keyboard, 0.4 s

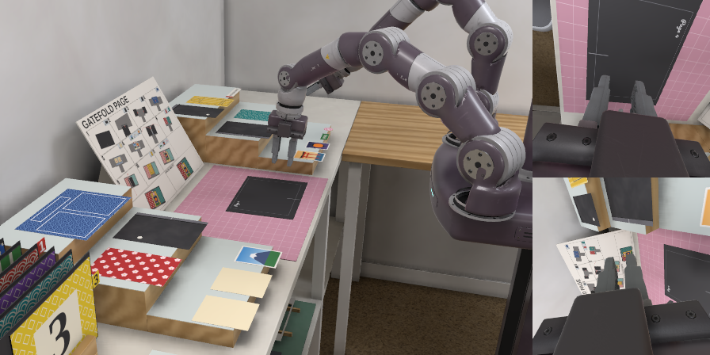R 102 474 1641, -78 59 20, 57 81 -15, 14. L 54 600 1444, -10 100 2, -97 -10 23, 30. Base. Camera 713, 1 41 91, 100 -2 0

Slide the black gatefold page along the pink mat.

R> a15 f2 w5 j1 L> a5 f29 l2
